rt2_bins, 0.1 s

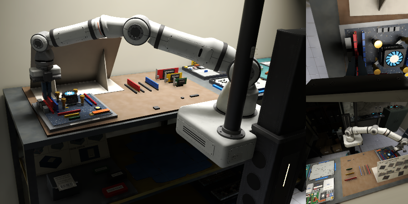R 518 596 934, 0 0 -100, 6 -100 0, 5. Base. Camera -696 832 1430, 78 -48 -39, -50 -86 6

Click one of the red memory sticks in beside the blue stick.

0 128 128 127 128 127 128 255 128 128 128
